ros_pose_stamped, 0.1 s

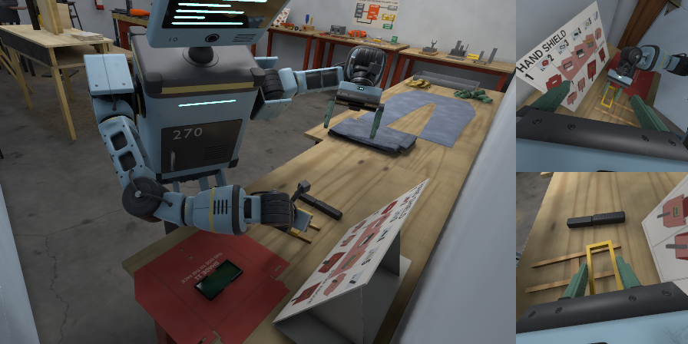R 442 173 893, -39 66 -65, 86 51 0, 50. L 436 294 1160, 49 -54 -68, -72 -70 3, 110. Base. Camera 991 -276 1468, -75 41 -52, 44 89 7
right_pose: {position: {x: 0.4419, y: 0.1731, z: 0.8928}, orientation: {x: -0.449, y: -0.789, z: -0.209, w: 0.364}}
right_gripper: {position: 0.0498}
left_pose: {position: {x: 0.4361, y: 0.2945, z: 1.1598}, orientation: {x: 0.846, y: -0.351, z: 0.364, w: 0.171}}
left_gripper: {position: 0.1100}
base: {forward: 0.0000, left: 0.0000, turn_left: 0.000}

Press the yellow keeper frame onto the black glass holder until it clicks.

right_pose: {position: {x: 0.4543, y: 0.1231, z: 0.8978}, orientation: {x: -0.457, y: -0.784, z: -0.208, w: 0.364}}
right_gripper: {position: 0.0398}
left_pose: {position: {x: 0.4362, y: 0.2942, z: 1.1597}, orientation: {x: 0.846, y: -0.351, z: 0.363, w: 0.171}}
